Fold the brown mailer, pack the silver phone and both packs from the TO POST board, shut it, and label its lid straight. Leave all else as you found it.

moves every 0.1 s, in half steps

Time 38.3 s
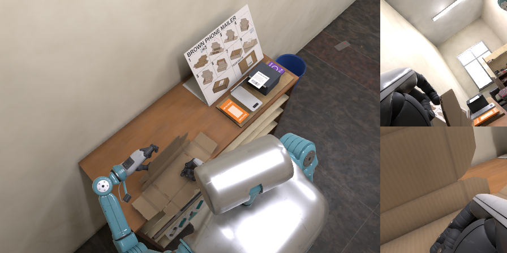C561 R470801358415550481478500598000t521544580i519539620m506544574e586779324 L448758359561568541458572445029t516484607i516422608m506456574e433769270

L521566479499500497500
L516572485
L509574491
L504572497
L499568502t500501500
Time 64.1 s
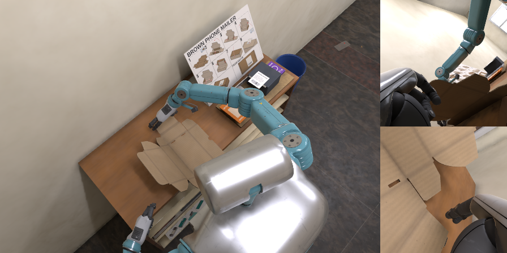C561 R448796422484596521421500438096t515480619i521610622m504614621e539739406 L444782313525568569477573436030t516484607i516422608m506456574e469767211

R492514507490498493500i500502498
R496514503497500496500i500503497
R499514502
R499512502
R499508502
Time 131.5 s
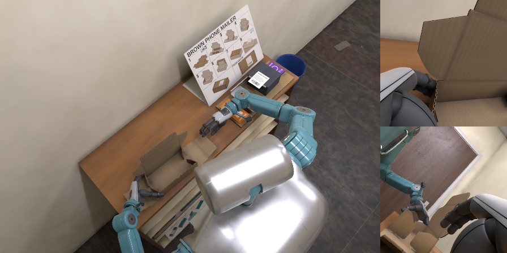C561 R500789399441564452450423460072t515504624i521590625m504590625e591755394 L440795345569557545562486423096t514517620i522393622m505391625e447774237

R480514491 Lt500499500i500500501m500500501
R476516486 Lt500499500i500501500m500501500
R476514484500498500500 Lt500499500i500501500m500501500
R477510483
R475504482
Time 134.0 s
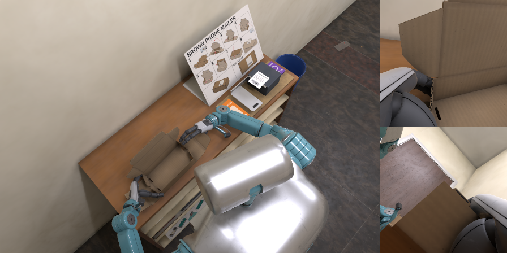C561 R476778383428533439475406479083t515496624i521594625m504594625e572771383 L439794345569557546562487423096t514518620i521387620m506388624e446774236

R488502492495500506500t501526501i500487501m500493500 Lt500494502i501503501m498508502
R493506492496500503500t501530501i500486501m500493500 Lt501491503i501504502m498509502
R494506493t502535499i500486500m500493500 Lt502488504i502507503m498511502
R494508493t501529498i500492500 Lt502486504i502508503
R493508492t501522499i500499500m500499500 Lt503486504i502507503
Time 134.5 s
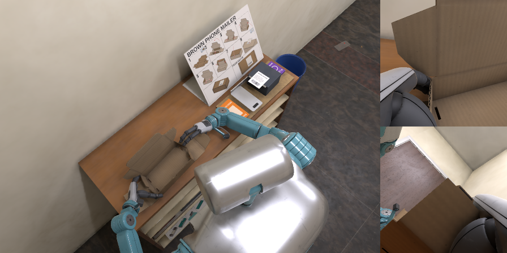C561 R476780383427531439476405480055t516510626i521575627m504585625e570772381 L438794345569556546563486423096t512519619i520388620m506389624e446774236

R494506490t499500499i500509499m500499500 Lm497510502
Rt499499498m499500500 Lt503485505i502507503
Rm499500500 Li502508503m497511502
Rt500508499m500501500 Lm498511502
Rt500510500m501500500 Lt503486504i501506502
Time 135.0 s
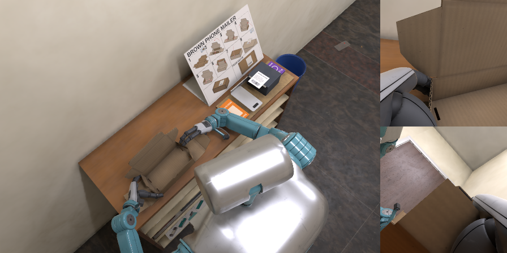C561 R476780383427531439477405480067t515502624i521584626m503584625e570773381 L439794345568557546563487423096t513519619i521389620m505389624e446774236

Rt499511500 Lt503486504i501505502m498510502
Rt499508500i500504500m500503500 Lt503487504i501504502
R501500498m500504500
R511500505500500500500t500509500
R517502510502500496500t500504501i500507500m500506500 Lt502488503
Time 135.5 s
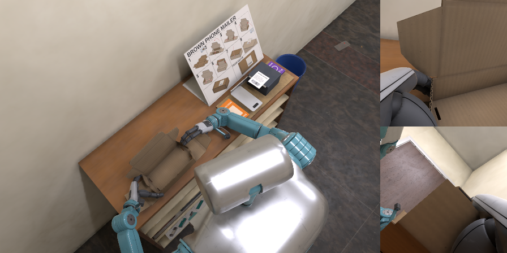C561 R477781384427531439476405480069t515504624i521588626m504588625e571772381 L440794345569556546562487423096t515518620i521388620m505389624e446774236

R518504513504500495500i500506500 Lt501489503i501505502m498509502
R519510516506500492500t500501501m500504500 Lt500490503
R519514516510500487500i500500499m500501500 Lt498491503
R517516515514500484500t499500500i500499500
R516516514514500484500t500499500 Li501504502
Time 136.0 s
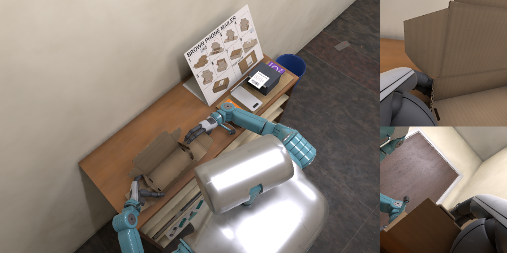C561 R482784387431544442466410472073t515505625i521592625m504593625e575770384 L440795345569557545562486423096t515519620i522389621m504389624e447774237

R516518514512500484500t500498500 Lt499491503i501502501m499508502
R516520514511500485500 Lt499492502
R514518513513500486500t500498500 Lt499493502i500501500m499507501
R514518513513500486500t500499500m500498500 Lt499495501
R520516514510500487500t500502500i500499500m500499500 Lt499496501i499500500m500507501
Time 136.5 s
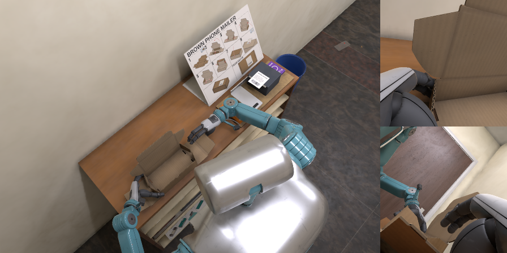C561 R487790391438558448455419462075t515502625i521592626m504592625e579766387 L440795345569557545562486423096t515517620i522389620m503389624e447774237

R526512519507500490500t501511500i500493500m500496500e520482514 Lt499496501i499501500
R530508521505500494500t501519499i500488500m500494499e518482513 Lt498494502i499503501m501509502
R532506522504500495500t500497500i500501500m500499500e517486510
R538494527m500502500e522484510
R546478535502500496500 Li500501500m501508501
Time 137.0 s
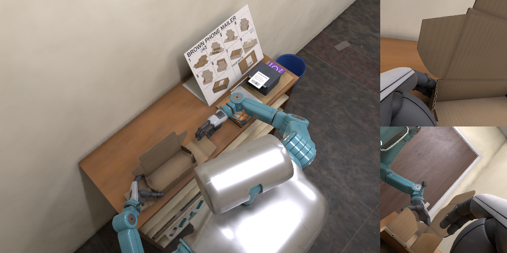C561 R496790397441563450451423459069t515505625i521590626m504590625e585762390 L440795345569557545562486423096t514517620i522390621m504389624e447774237

R534480527t500496499 Lt499495502i500499500
R515492511 Lt500496501m501507502
hold
Lt500497500i499499499m501506501
Lt500499500
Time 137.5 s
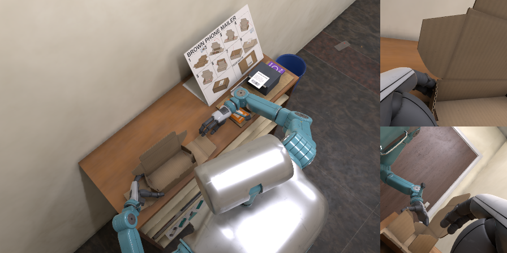C561 R499788400441564451450423459072t515503624i521590626m504590625e588760391 L440795345569557545562486423096t514516620i521389620m504389624e447774237

Li500499499m500506501
Lt500496501i500501500m500507501
L501500498t499492503i500503502m500509502
L501498498t499490503i500504502
hold
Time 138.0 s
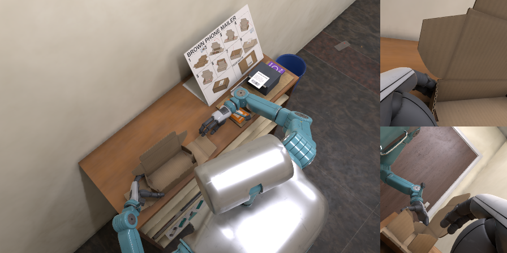C561 R499788400441564451450423459072t515503624i521590626m504590625e587760391 L440795345569557545562486423096t514517620i521390621m504389625e447774236

Lt499492502i500501500m501508501
Lt499495501i500499499m501507501
Lt499497500
L500502500t499496501i500501501m501510502
L500504500t499489503i500506503m501513502
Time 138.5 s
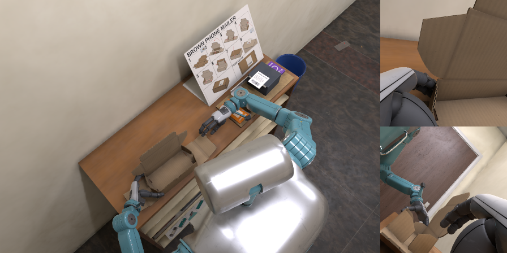C561 R499788400441564451450423459072t515503624i521590626m504590625e587760391 L440795345569557545562486423096t514516620i521389621m505389624e447774236

L500506500t500481504i499511503m501515502
Li499510503
Lt500480504m500516502
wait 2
R484482468504500497500
R468466436504500495500
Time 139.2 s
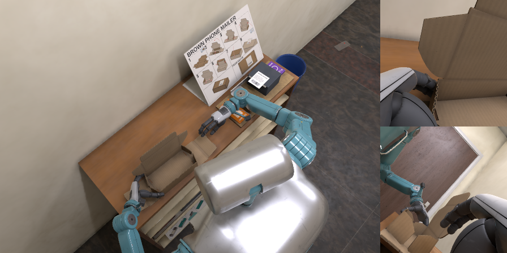C561 R498787398442565451450424458072t515503624i521590626m504590625e589760391 L440795345569557545562486423096t514515621i521391621m505389624e447774236

R458474416504500497500
R452492415e501514485
R452506429e488518488
R458512445
R460514454
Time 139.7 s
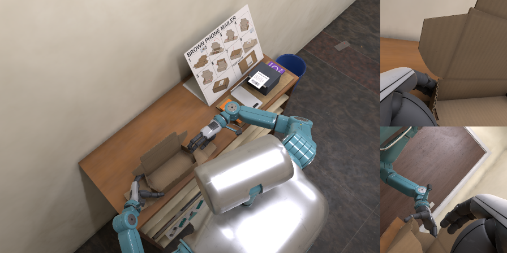C561 R486785378443567452449426457072t515503624i521590626m504590625e588763388 L440795345569557545562487423096t514515621i521391621m506389624e447774236

R462512462
R467508471
R473502478
R476500480
R480500482
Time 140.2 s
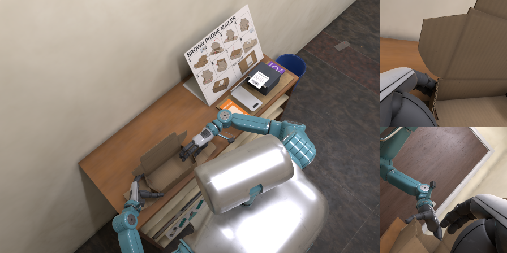C561 R478787371443567453449426457075t515500624i521590626m504590625e583767386 L440795345569557545562487423096t513514621i521390621m505388624e447774236

R490500493t500504501 L504502502
R504500506 Lt502482504m500518503
R512502521t501507501
R514502531
R497500539t500504500
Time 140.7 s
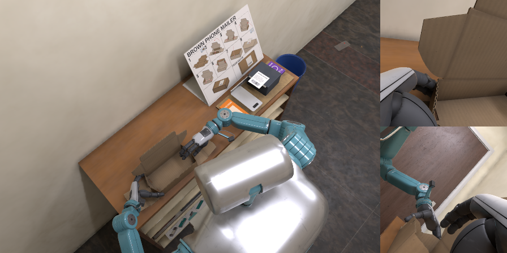C561 R479787374443567452449426457071t515505625i521590626m504590625e582766386 L440795345569557545562486423096t515515621i521391621m505389624e447774236

R481500535t500499500
R473500520
R475500501e478498509
R476500489
R478500485
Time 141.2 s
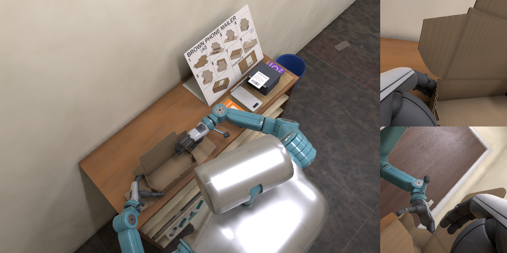C561 R473787378443567452449426457073t516502625i521590626m504590625e576766388 L440795345569557545562486423096t515515621i521391621m505389625e447774236

Rt499501500
R500498500
R519494516t498503500
R536492530
R557488549499500502500t500501500
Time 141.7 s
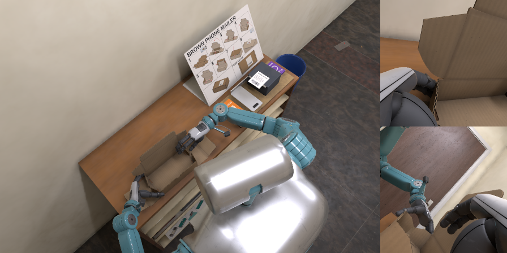C561 R476786380443567452449426457072t515503624i521590626m504590625e578765389 L440795345569557545562487423096t515515621i521391621m505389625e447774236

R570484562496500503500 Lt499481503
R578488568496500503500
R578498565496500503500e537474511
R568520558e523482508
R555538548e507494503 Lt498483503m500518502
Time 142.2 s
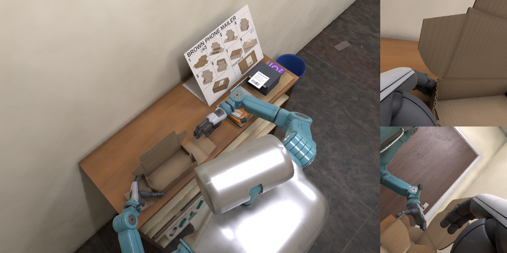C561 R495785396441564451451423459072t515503624i521590626m504590625e588760391 L440795345569557545562486423096t515514622i521390621m505389625e447774236

R532532526
R511514510
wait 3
Lt498472504i499516504m500523503
Lt498469503i499518504m500524502
hold
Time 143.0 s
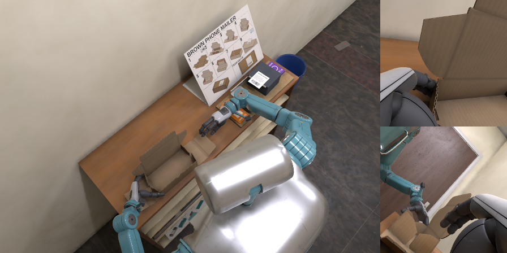C561 R499789400441564451450423459072t515503624i521590626m504590625e588760391 L440795345569557545562486423096t514514622i521391621m505389625e447774236

hold
Lt498469503
Li499518504
Lt498472503i499517504m500522503
Lt498475503i499515504
Lt498478503i499513504
Lt498480503i499512504
R490506498500498500500 Lt498482503m500521503
R479512492 Lt498483503i499511503
R474516490500498500500 Lt498484503i499510503
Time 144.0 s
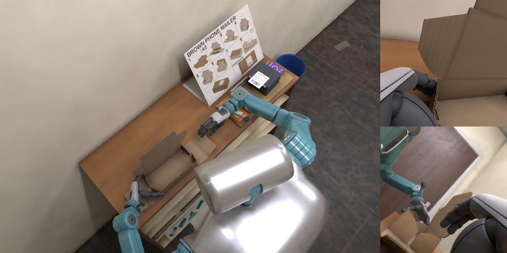C561 R497790399442564450451423459072t515503624i521590626m504590625e586761391 L440795345569557545562486423096t514515622i521390621m506389625e447774236

R474516490500498500500 Lt498479503i499512503
R476510486500498500500 Lt499470504i499516504m500523502
R475502482 Lt499469504i499517504
R474502479 Lm500524502
R474502479
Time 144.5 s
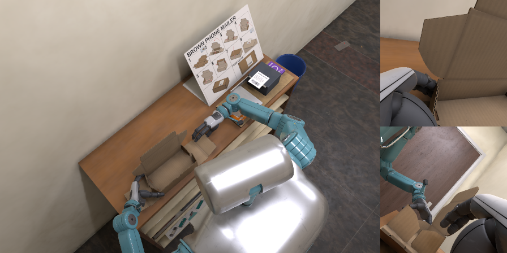C561 R490792395442564450451423458071t515504624i521590626m504590625e581764390 L440795345569557545562487423096t514515622i521391621m506389625e447774236

R478500481t500499500 Lm499524502
R482500483
R484500483
R484498486t501495500i500503500m500503500 Lt500474503i499514503m500523502
R484490488498500504500 Lt500477503i499513503m500522502
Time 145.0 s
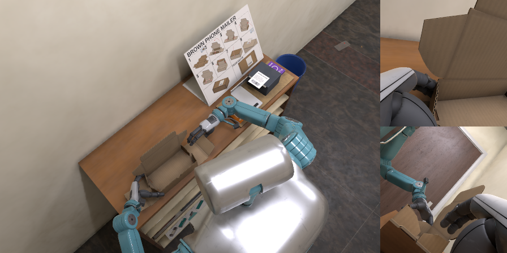C561 R486792391442565450451424458075t515502624i521591626m504591625e579765389 L440795345569557545562486423096t514515622i521391621m505389625e447774236

R485484489495500506500t501496500m500503500e494502499 Lt500479503i499511503m500521502
R488482492492500507500t501497500i500503500m500503500e494502499 Lt499481503
R490480493491500509500e495504497 Lt499482503i499511503
R492480494493500510500t500502501m500502500 Lt499483503
R490480493493500510500t500506501
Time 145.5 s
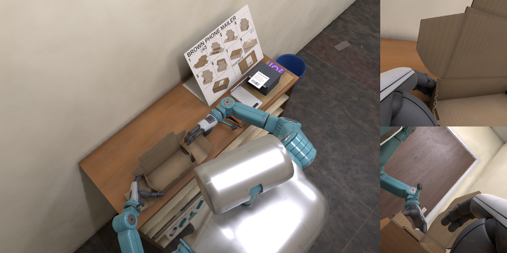C561 R483787389439559447456419462091t515490623i521596626m504595625e578766389 L440795345569557545562486423096t514515622i521390621m505389625e447774236

R485478491488500512500t500509502 Lt499478503i499513503m499522502
R484476488486500516500t500512502 Lt499471504i499517504m500524502
R485482489490500513500t500513502 Lt500470504
Rt501515502 Lm500525503
R494498493496498505500t501515502 Li500518505
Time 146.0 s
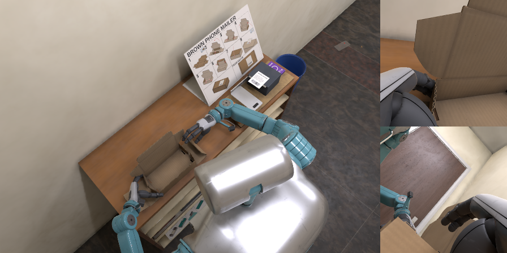C561 R481783388434550444462414467089t515492623i521596626m504596625e576767387 L439795345568557546563487423096t513515621i520391621m505389625e447774236

Rt501515502
Rt501515502
Rt501515502
Rt502516502
Rt502517502
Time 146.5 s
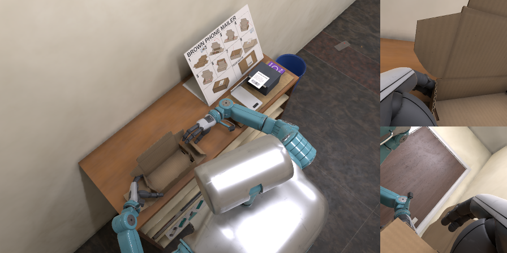C561 R481783388435550443462413467087t515494624i521596626m504596625e576767387 L439795345568557546563487423096t513515621i520391621m505389625e447774236

Rt502517502
Rt502518502
Rt502518502
Rt502518502
hold
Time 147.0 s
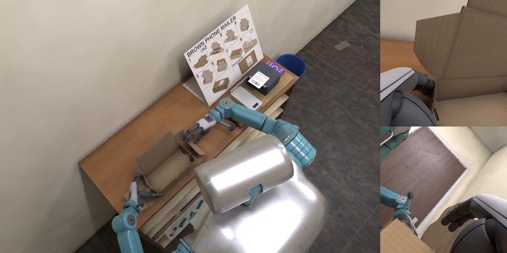C561 R481783388435550443462413467084t515497624i521596626m504596625e576767387 L439795345568557546563487423096t513515621i520391621m505389625e447774236

Rt502517501
Rt502517501 Lt502470504i500518504m500525502
hold
Rt500505500
Rt499496500
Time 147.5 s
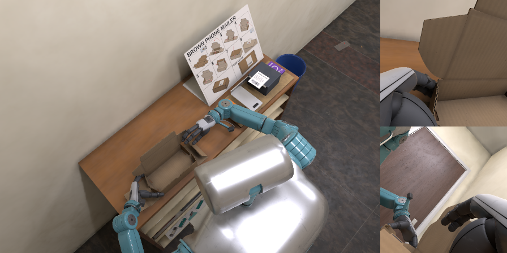C561 R480782387434549443463413468070t517511625i521596626m504596625e575768387 L440795345568557546562487423096t514515622i521392621m505390625e447774236

Rt499493500
Rt499491499 Lt500473503i499515503
Rt499491499 Lt500478503i499513503m500523502
R505500504t499492499 Lt500480503i499512503m500522502
R509500509501500498500t499493499 Lt500481503i499512503
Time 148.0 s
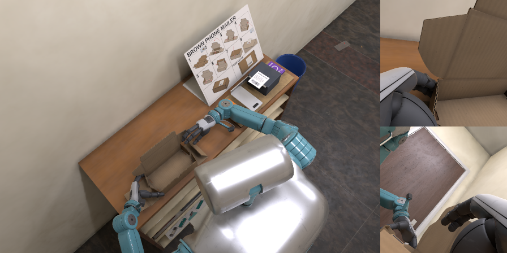C561 R481782387434548442463413468081t515500625i521596626m504596625e575768387 L440795345569557545562487423096t515514622i521391621m505389625e447774236

R512498512 Lt499482503i499511503
R514498513503500499500t500497500 Lm499521502
R514496513
R512492512 Lt499482503i500510503
R506488505 Lt499481503i500512503
